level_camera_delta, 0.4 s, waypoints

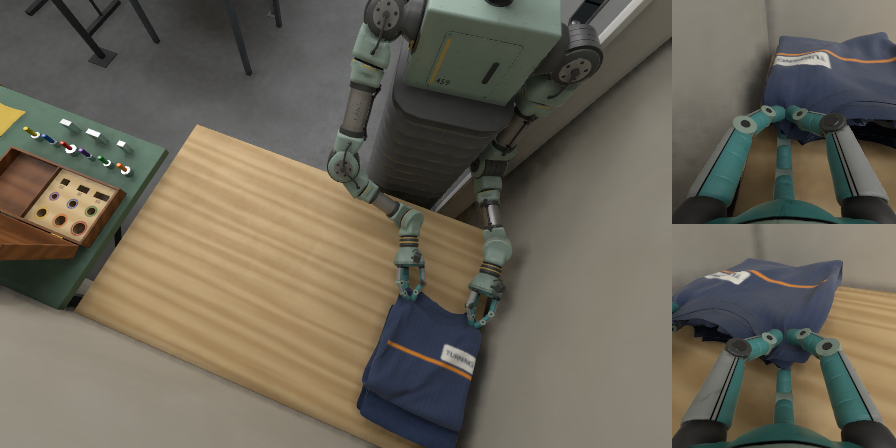R 267 953 98, -1 19 -98, -86 49 11, 7, tips 0 -10 148, 9 5 148, -12 7 148. L 459 954 21, -35 21 -91, -84 -49 21, 3, tips 0 11 147, 6 -3 148, -10 -6 147. Base. Camera 1822, 4 94 33, 100 -4 0

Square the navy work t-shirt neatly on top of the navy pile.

R500489501501499500493t500514493i484491490m519489489 L500489500499501499497t500488494i483509489m516509490 B500500500
